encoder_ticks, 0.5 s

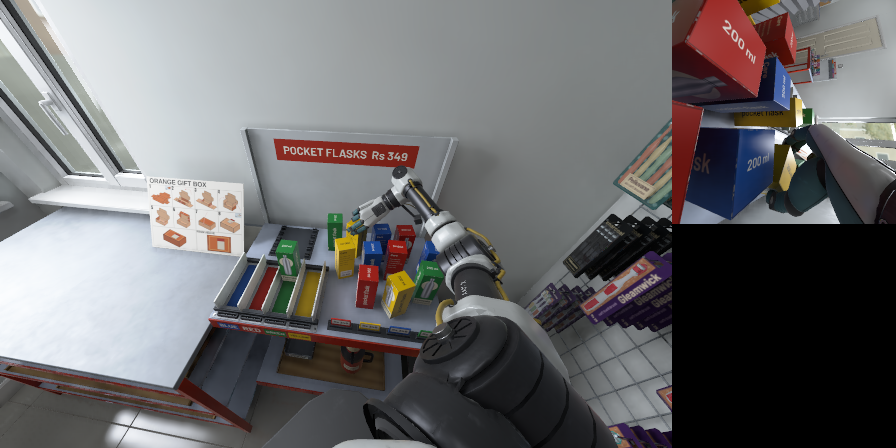R joints 25 58 66 103 -87 -128, 479 -517 138, 64 9 -77, -13 99 1, 54, tips 15 12 124, 24 81 125, 6 81 126, -10 40 66, -22 39 60. Torso joints 422. Base. Head -40 40. Camera 59 -61 674, 58 -49 -65, -64 -77 0
2334,2710,2795,3215,1054,587,54,15,12,124,24,81,125,6,81,126,-10,40,66,-22,39,60,422,0,0,2048,1593,2505

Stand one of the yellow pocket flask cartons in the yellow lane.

2330,2710,2797,3216,1059,586,38,15,21,124,24,77,125,6,76,125,-10,40,63,-21,39,57,422,0,0,2048,1595,2505
